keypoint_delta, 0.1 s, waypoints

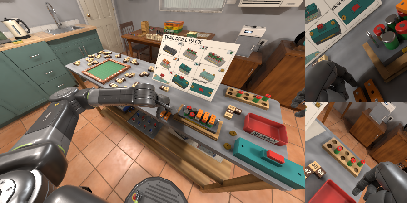R 444 264 200, 0 100 0, 47 0 88, 14, tips 15 26 124, 15 66 125, 6 44 75, -10 40 66, -21 39 60. L 37 431 324, 0 100 0, -58 0 -82, 39, tips 15 -9 124, 14 -83 125, 6 -43 74, -10 -40 65, -22 -40 58. Base. Head 18 40. Camera 416, -3 73 68, 100 4 0

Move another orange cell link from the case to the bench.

R500500500501500500501500500t500501500i500500500m500500500r499500499l501500500 L500485499498500497502500505t500500500i500500500m500500500r500500501l501501501 B500499501 E498500
